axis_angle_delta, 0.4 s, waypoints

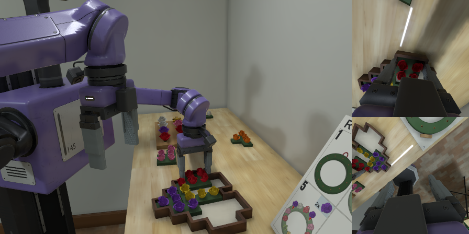R 368 -216 1009, 0 0 -100, -10 -99 0, 94. L 436 99 798, 0 0 -100, 84 54 0, 73. Base. Camera 617 -607 1208, -30 90 -30, 95 30 -5

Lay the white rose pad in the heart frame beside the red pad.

right position: 0.1 0.0 -0.1; rotation: 0.01 -0.50 0.86 0.6
left position: -0.3 1.0 4.0; rotation: 0.71 -0.70 -0.06 0.2
base: 0.0 0.0 0.0
